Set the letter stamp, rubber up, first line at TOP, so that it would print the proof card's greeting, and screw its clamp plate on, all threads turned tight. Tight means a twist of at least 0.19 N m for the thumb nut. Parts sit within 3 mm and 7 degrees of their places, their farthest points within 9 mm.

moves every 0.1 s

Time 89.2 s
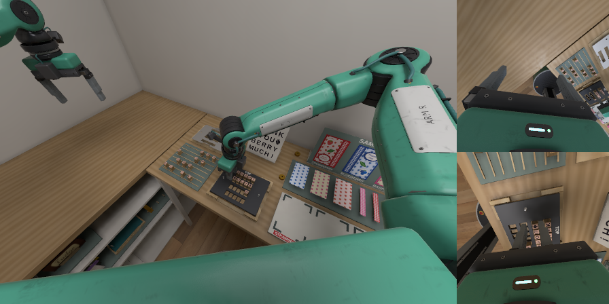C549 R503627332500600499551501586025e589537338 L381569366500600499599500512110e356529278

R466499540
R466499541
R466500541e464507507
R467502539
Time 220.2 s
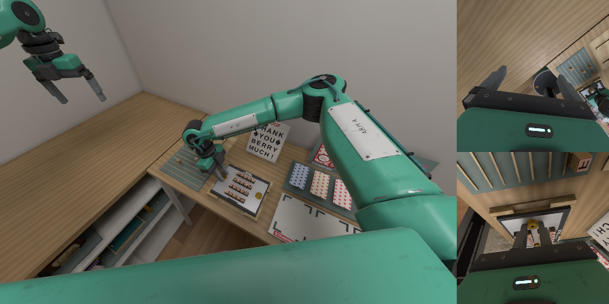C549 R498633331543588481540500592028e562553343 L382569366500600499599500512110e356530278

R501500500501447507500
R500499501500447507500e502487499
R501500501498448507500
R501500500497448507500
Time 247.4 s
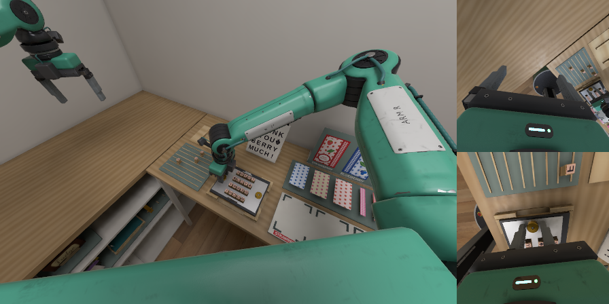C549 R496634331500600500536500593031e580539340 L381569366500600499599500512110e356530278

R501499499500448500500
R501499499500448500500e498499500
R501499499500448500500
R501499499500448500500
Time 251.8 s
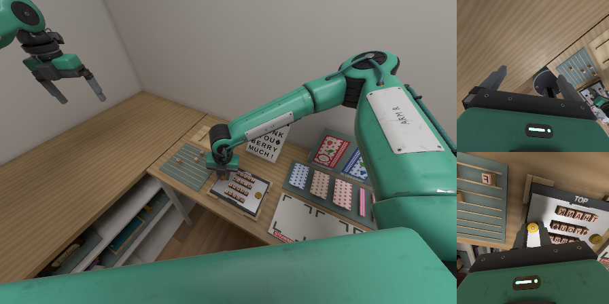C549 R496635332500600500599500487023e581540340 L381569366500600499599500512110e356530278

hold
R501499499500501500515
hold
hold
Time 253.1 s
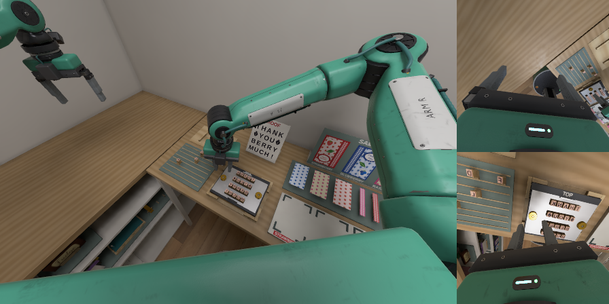C549 R496616331500600500599500486038e584531338 L381569366500600499599500512110e356530278

R501454499e506475491
R501462499
R501476499
R501489499
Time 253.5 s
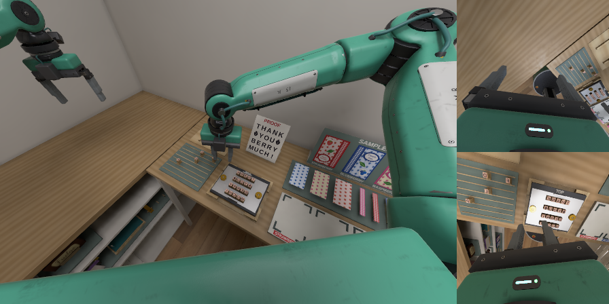C549 R496602331500600500599500486038e586522334 L381569366500600499599500512110e356530278

hold
R501499500
hold
hold
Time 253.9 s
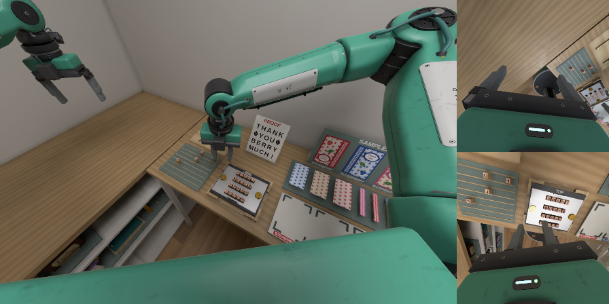C549 R496602332500600499599500486038e586522334 L381569366500600499599500512110e356530278

hold
hold
hold
hold
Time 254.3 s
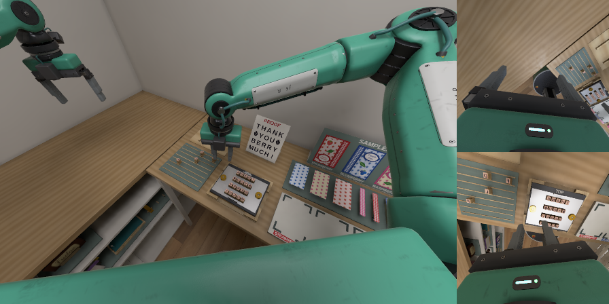C549 R496602332500600499599500486038e586522334 L381569366500600499599500512110e356530278

hold
hold
hold
hold
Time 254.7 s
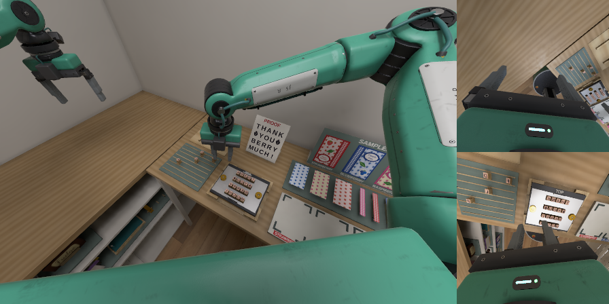C549 R496602332500600499599500486038e586522334 L381569366500600499599500512110e356530278

done
